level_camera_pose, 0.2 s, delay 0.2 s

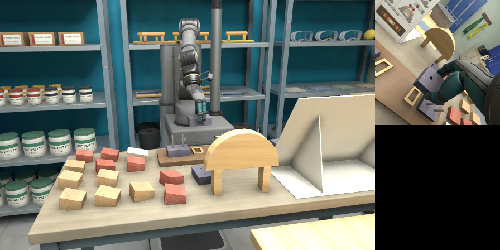R 39 276 958, 1 100 0, 19 0 -98, 44, tips 12 10 104, 17 67 105, 4 67 105. Base. Camera 423, 0 30 95, 100 1 0
R510569489501600500519500402044t500500500i500500500m500500500 B500500500

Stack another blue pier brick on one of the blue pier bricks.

R491573487500600500518500402029t502529493i500482496m500489497
